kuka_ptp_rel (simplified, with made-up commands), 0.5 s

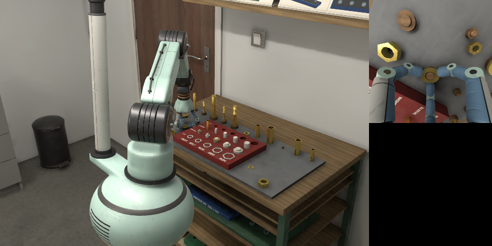R joints -40 56 76 -5 44 33, 457 396 839, 1 1 -100, 98 18 1, 32, tips 0 -25 133, 20 11 133, -21 12 133. Torso joints 310. Base. Camera -627 -891 1681, 58 69 -44, 76 -65 -3

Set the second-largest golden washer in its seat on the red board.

PTP_REL {A1 -0.04, A2 -1.20, A3 0.38, A4 0.06, A5 0.80, A6 -0.05}
GRIP(14.7)
SET_thumb({thumb_x 0.0, thumb_y 1.8, thumb_z 0.1})
SET_index({index_x -2.0, index_y -1.0, index_z 0.1})
SET_middle({middle_x 2.1, middle_y -1.1, middle_z -0.8})
